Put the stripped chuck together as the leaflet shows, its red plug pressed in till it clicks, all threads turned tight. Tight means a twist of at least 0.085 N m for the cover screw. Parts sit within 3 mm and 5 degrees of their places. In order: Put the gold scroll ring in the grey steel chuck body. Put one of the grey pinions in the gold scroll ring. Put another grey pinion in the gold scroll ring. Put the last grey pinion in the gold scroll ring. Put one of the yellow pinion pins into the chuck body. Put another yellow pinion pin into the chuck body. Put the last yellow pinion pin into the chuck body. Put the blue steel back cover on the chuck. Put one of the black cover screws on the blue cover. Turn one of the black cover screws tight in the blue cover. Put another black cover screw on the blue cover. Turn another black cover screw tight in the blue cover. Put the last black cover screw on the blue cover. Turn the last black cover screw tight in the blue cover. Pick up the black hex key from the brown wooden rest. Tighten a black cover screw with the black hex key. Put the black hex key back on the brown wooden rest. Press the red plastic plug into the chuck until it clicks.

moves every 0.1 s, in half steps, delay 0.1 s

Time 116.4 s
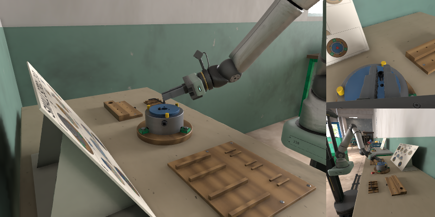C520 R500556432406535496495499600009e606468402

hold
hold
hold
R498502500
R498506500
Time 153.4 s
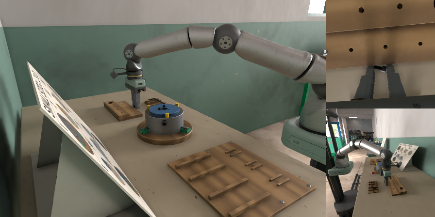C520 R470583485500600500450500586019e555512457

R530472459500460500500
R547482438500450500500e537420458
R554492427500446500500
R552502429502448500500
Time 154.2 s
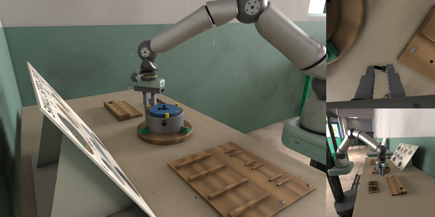C520 R487581463499600500408499538019e569487446

R502526496500496500500
R500516498
hold
R498500502
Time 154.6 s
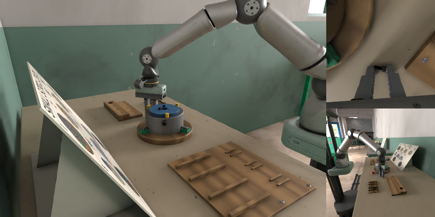C520 R488586462500600500406499534019e568488446

hold
R500500500500500500510
hold
hold
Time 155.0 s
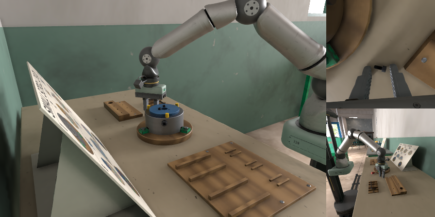C520 R488586462499600500406499534029e568488446

hold
R500498500
R500482500500504500500
R500468500498512498500
R498470500498538496500
R498484502498566496500
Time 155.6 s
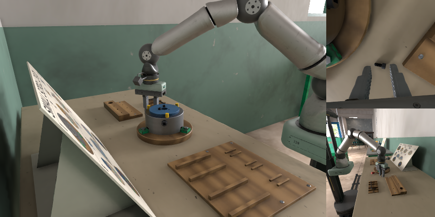C520 R488582462500600500408500538029e569487446

R496488500497584494500
R496486502497594492500
R494486501499598490500
R494488501501598488500
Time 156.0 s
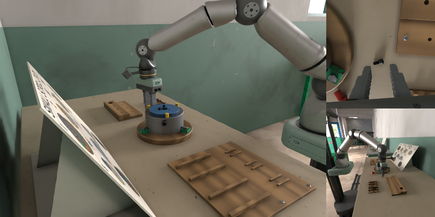C520 R487578462504600497446505584029e567489443

R494488499501598488500
R494490499503598488500
R496492502503590488500
R496498500503578488500
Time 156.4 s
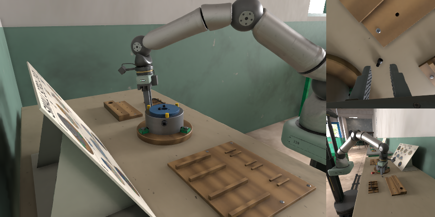C520 R486575462509599493518505598029e564493440

R498508502503554492500
R500516500503530494500
R500512500
R500504500500502500500
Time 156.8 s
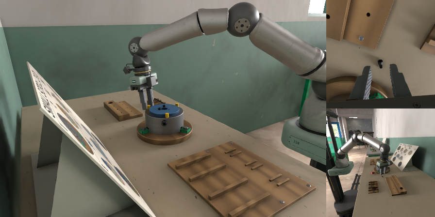C520 R485577463512599491558500581029e561497439

hold
R500500500500500500500
R500504500500500500493
R500518500500498500500
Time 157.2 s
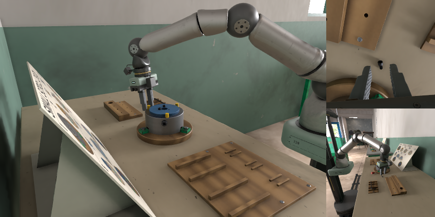C520 R485577463512599491559500581029e561497439

R498534500500494500500
R498538500
R500530500
R502516500
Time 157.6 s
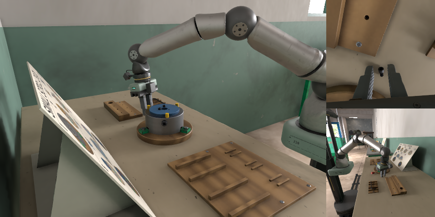C520 R485583462513599491557500582022e560500439

R500506500
hold
hold
R500500500500500500478
hold
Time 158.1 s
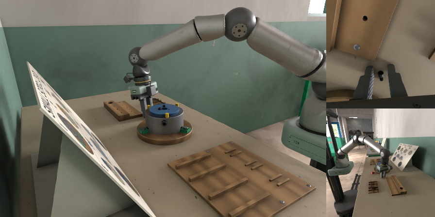C520 R485585462512599491557500582022e559500439

hold
hold
R500488500
R500466498500498500500
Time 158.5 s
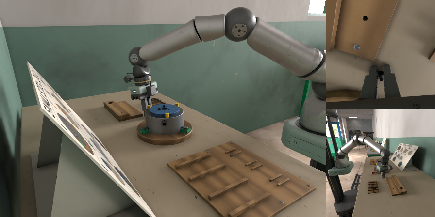C520 R485585462512599491557500582009e559500439

R507442489498490500500
R517424476498478502500e528458483
R528414459496466504500e541440474
R540412442495456506500e555428472
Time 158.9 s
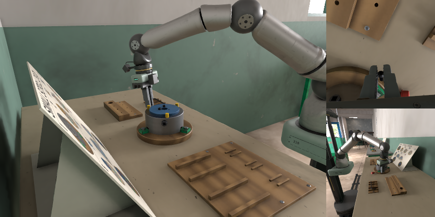C520 R488571459512599491547502588009e563494438

R543424436499454514500
R536446439505460531500
R528464447509468547500
R521476452514474558500
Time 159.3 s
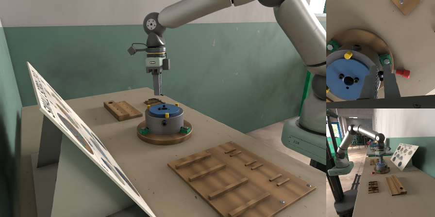C520 R496557445497600495515506599009e580476431

R516482457516478562500
R514488461515480564500
R512492465515484566500
R510494465513488566500
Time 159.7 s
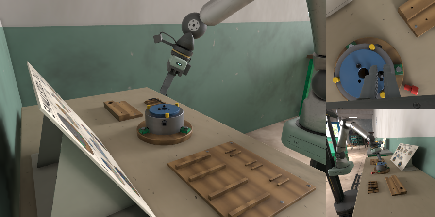C520 R500553436451587501498497600009e605460429

R509496467505492565500
R509500471495494564500
R507504475490494559500e485504510
R504510476487492549500
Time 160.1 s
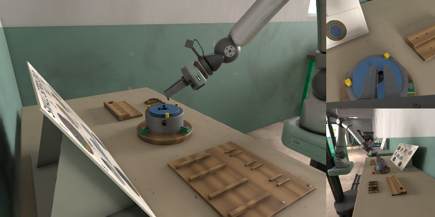C520 R502553429416554499495494600009e615457432

R504518478486492535500
R503526490492496519500
R500522496497498508500
R500510500
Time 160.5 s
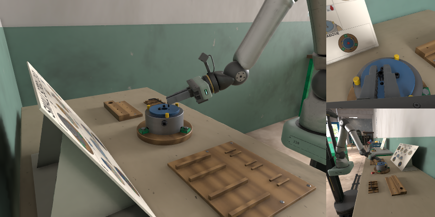C520 R503558426407535491491500600009e606460430

R500502502
hold
hold
R500502500
R500504500
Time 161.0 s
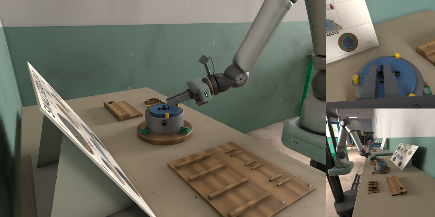C520 R503558426406534491491500600009e605461430

R500508500
R500510500
R500512500
R500512500
